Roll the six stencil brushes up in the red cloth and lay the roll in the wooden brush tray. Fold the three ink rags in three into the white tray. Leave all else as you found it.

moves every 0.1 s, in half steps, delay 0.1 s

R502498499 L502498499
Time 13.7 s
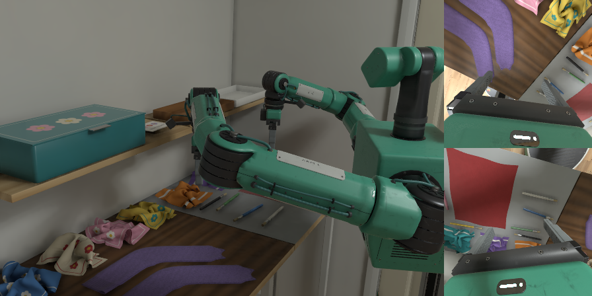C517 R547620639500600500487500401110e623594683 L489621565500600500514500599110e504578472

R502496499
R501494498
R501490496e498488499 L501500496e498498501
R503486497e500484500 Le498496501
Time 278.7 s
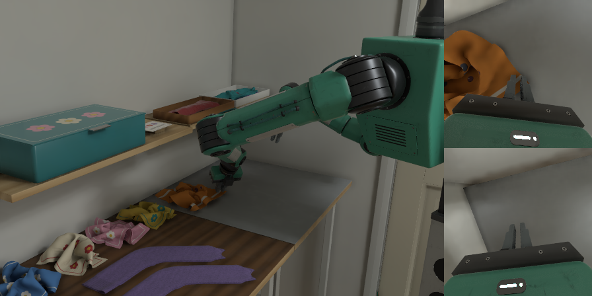C517 R558637714480596520584527453011e645617660 L505673667481583553594500535011e499588554

L545502516e518512524
L545502516e518512524
L542502515e518510524
L543502515e520510525
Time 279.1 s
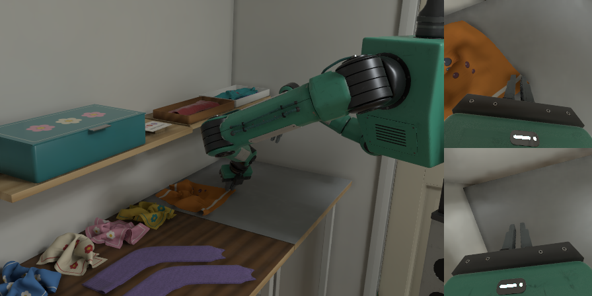C517 R558637714480596520584527453011e645618660 L513673670480583553594500535011e502590557

L544502513e520512525
L546502514e520512525
L543502515e522510525
L543502515e522510525
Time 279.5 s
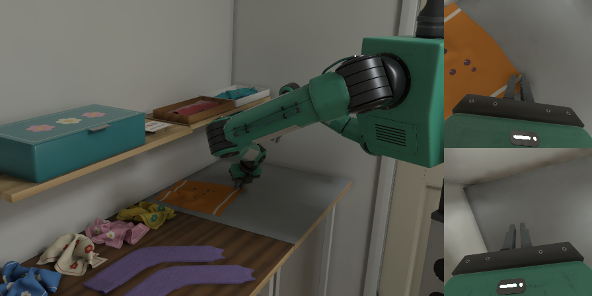C517 R558637714480596520584527453011e645617660 L523673674480583552594500535011e506592563

L543502515e522510525
L544502513e522510525
L544502513
L543502515
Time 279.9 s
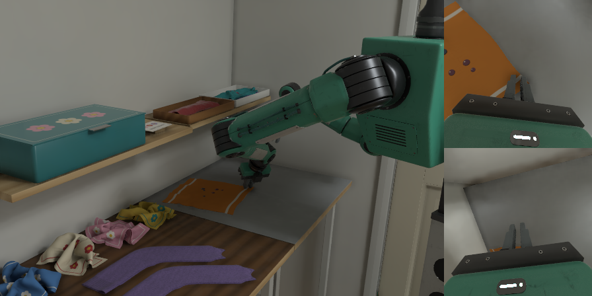C517 R558637714480596520584527453011e645618660 L531673677481583552594500535011e509593567

L543502515
L543502515
L543504515
L544504513
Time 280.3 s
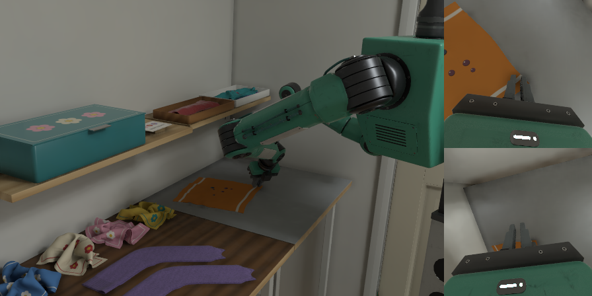C517 R558637714480596520584527453011e645618660 L541673682481583553594500535011e515596572

L544504513e527504527
L543504515
L542504515
L544504513
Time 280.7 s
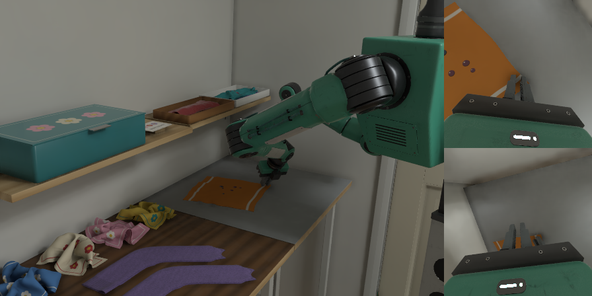C517 R558637714480596520584527453011e645617660 L550673685480583553594500534011e520597577

L544504513
L544504513
L543504515
L542504515e534502527
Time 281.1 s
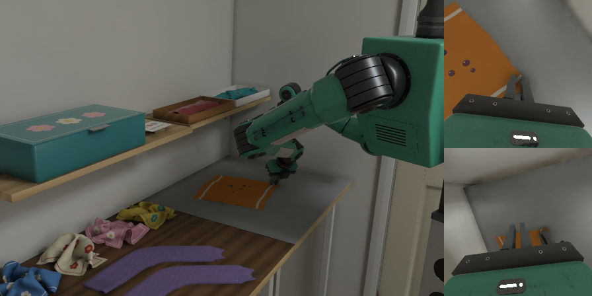C517 R558637714480596520584527453011e645617660 L558673688481583553594500535011e525598581

L542504513e532500526
L538504512
L534504510
L525504508
